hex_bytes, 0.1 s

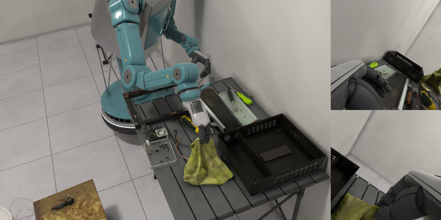R 51 755 785, 7 99 -8, 17 -9 -98, 0, tips 16 39 126, 22 52 126, 3 49 126. L 63 833 1302, -38 31 -87, -92 0 40, 32, tips 15 -23 124, 21 -70 126, 4 -70 125. Camera 906, -6 62 78, 100 10 0

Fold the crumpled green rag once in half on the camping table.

7DA7DC7447BC806738FF0800800800800800800800800800800800800800800800AB9800800800800800800800800800
